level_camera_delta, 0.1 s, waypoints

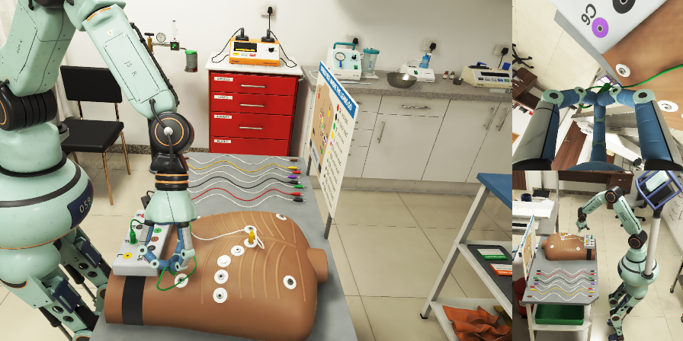R -127 485 452, 3 88 -47, 97 10 24, 0, tips 0 -7 133, 7 4 130, -6 7 134. Base. Camera 631, 3 50 86, 100 -6 0

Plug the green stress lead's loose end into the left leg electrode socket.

R502508503500499500499t500507495i495498497m508492492 B500501500
